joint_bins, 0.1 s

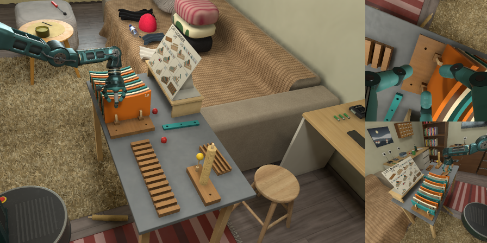R joints -11 49 34 -37 -98 -70, 595 43 989, 0 1 -100, 16 99 1, 46, tips 0 -32 152, 27 16 152, -27 16 152. Torso joints 838. Base. Camera 283 -1204 2014, 37 65 -66, 91 -41 11

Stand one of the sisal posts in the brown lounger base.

127 118 148 124 134 104 83 128 128 128 128 128 128 128 128 128 128 128 128 128
